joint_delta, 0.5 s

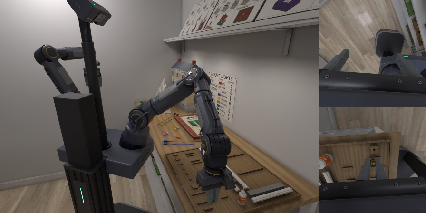R joints 89 35 -54 91 49 59 -13, -183 -585 951, 0 0 -100, -59 81 0, 11. L joints -6 -9 -4 99 -21 91 2, 321 310 1231, 0 0 -100, 0 -100 0, 110. Torso joints 588. Base. Camera -693 -589 1471, 89 34 -32, 34 -94 -3

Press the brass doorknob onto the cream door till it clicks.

R277379464682420370548489 B500500500
